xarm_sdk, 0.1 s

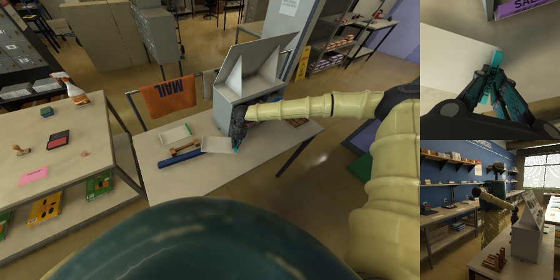R 664 -71 79, 0 0 -100, 6 -100 0, 13. Base. Head 8 51. Camera 125 10 767, 62 8 -78, 14 -99 0
arm.set_servo_cartesian([663.8, -70.6, 78.6, -179.9, -0.1, 3.4])
arm.set_gripper_position(102)
base.move(0.0, 0.0, 0.0)
head.move(7.8, 51.4)

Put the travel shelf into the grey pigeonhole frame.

arm.set_servo_cartesian([653.9, -122.9, 75.3, -179.9, -0.1, -1.1])
arm.set_gripper_position(0)
head.move(7.9, 51.4)
